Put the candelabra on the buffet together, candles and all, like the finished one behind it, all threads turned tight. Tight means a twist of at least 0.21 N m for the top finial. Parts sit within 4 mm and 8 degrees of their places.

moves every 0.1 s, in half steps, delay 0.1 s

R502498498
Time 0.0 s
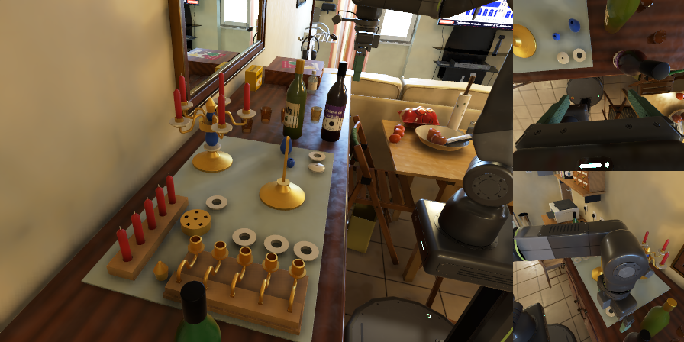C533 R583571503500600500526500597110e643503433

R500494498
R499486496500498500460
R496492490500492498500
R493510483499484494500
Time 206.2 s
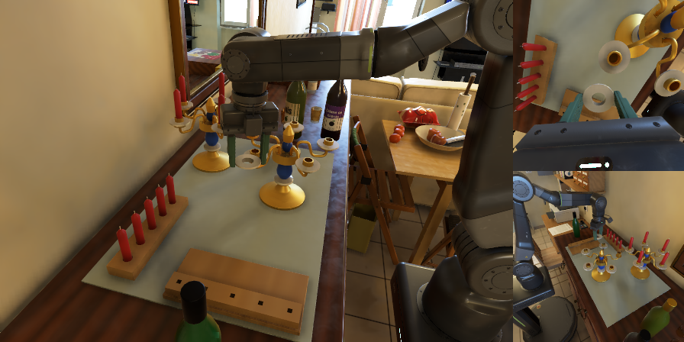C533 R499589400500600499597500523057e580508361

R505454599500492498500
R504478605500492498500
R507506610500492498500
R507526610500492498500
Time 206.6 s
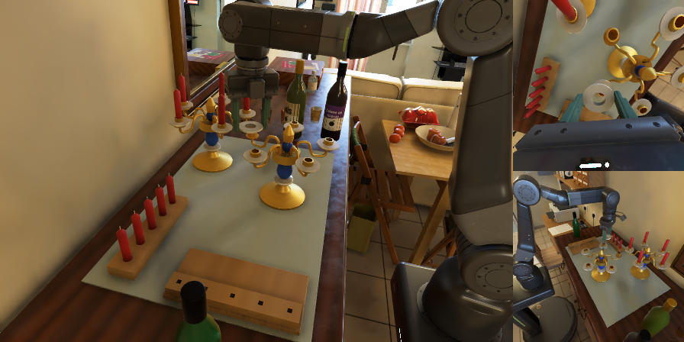C533 R500581422502600498596499529057e576510370

R505532601500492498500
R505530584502494500500
R504522560502496500500
R505514540500496500500
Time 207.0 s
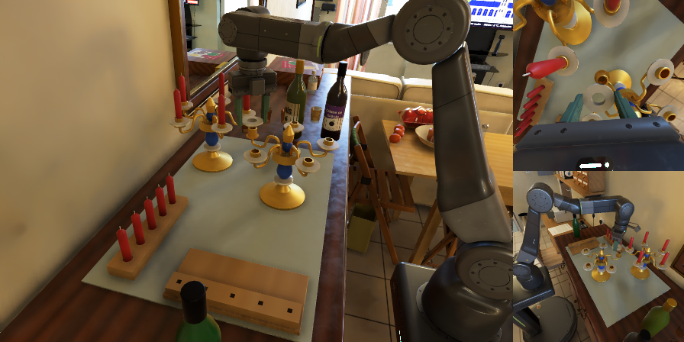C533 R501588443503600498594498534057e568517381

R504506522
R502504510
R500500502502500500500
hold
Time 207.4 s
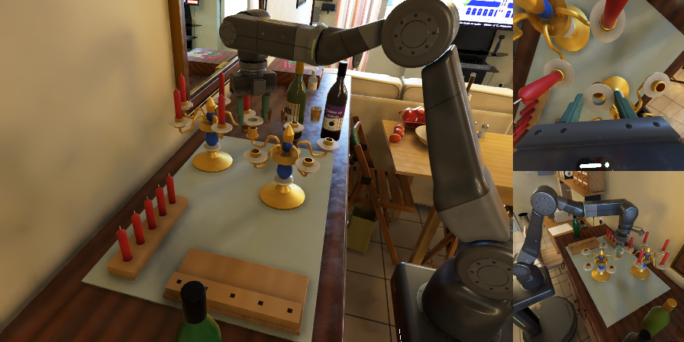C533 R502590448503600498594498535057e566519385

hold
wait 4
R504500497
R504504497
R502506498
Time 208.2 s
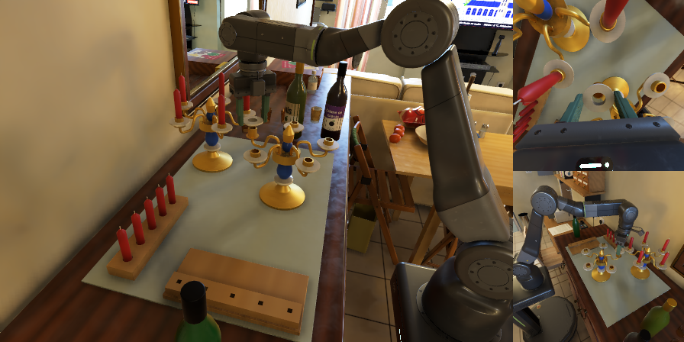C533 R502590448503600498594497535057e566519385

R502508498
R503508495
R503508495
R502508498
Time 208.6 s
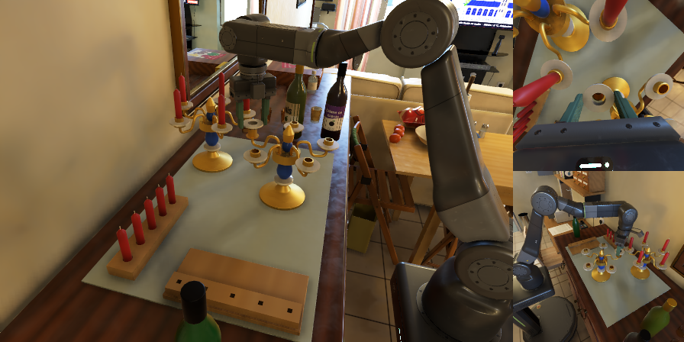C533 R502592448503600498594497535057e566519385

R502510498
R502510498
R502508498
R504508497
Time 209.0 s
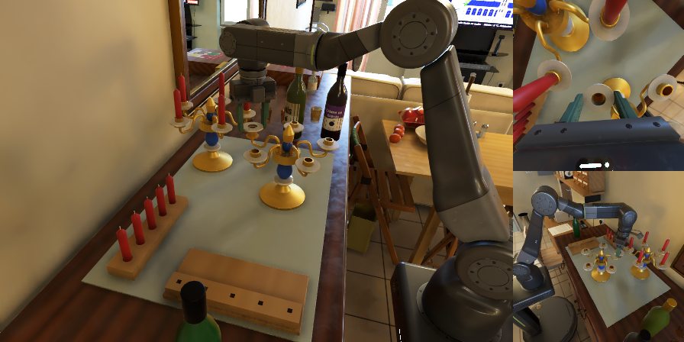C533 R502595448503600498594497535057e566519385

R504508497
R502508498
R502508498
R502508498
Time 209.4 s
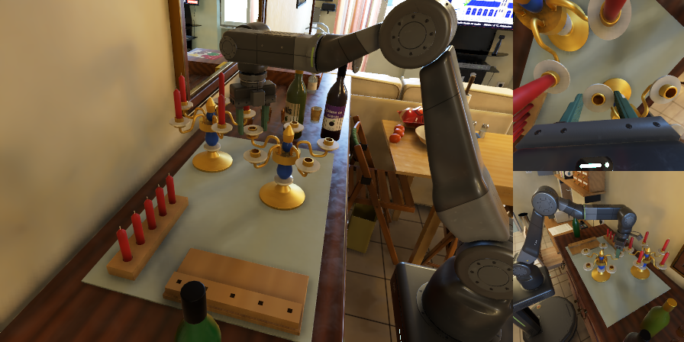C533 R502597448503600498594497535057e566520386

R504506497
R504504497
hold
hold
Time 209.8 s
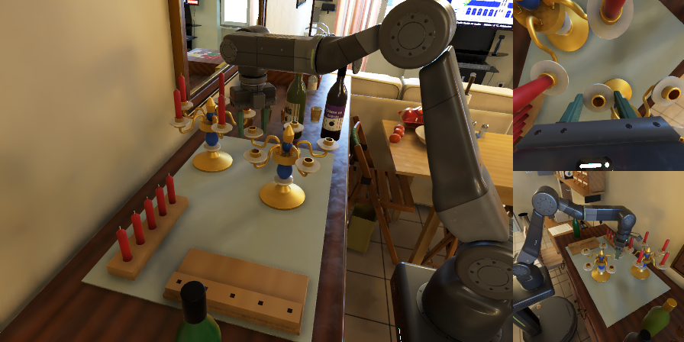C533 R502598448503600498594497535057e566520386

hold
R502498498500500500512
hold
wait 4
R502492498
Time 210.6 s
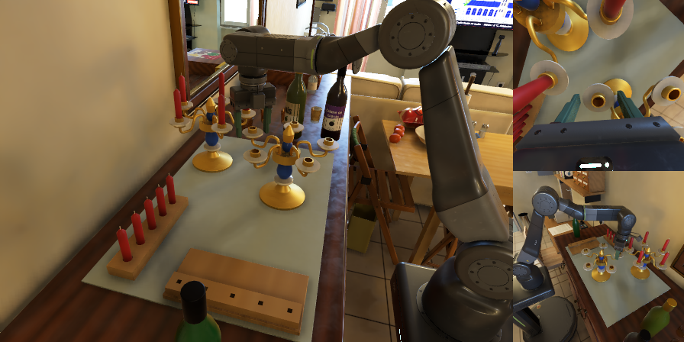C533 R502598448503600498594497535069e565520386

R502478498
R497460494
R490442490
R478444481500500500463
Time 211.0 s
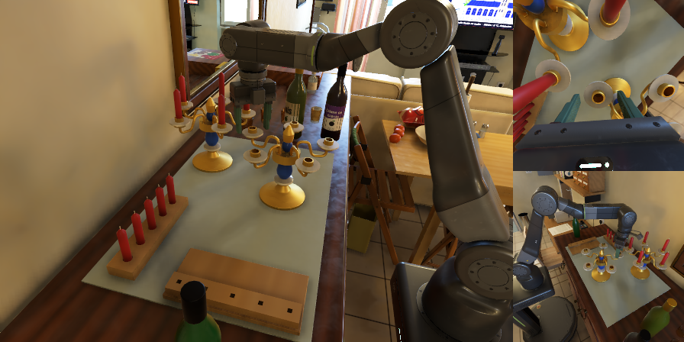C533 R502594447503600498594497535069e566519385

R465462472
R446492461500500502500
R428520450
R416538440502500502500
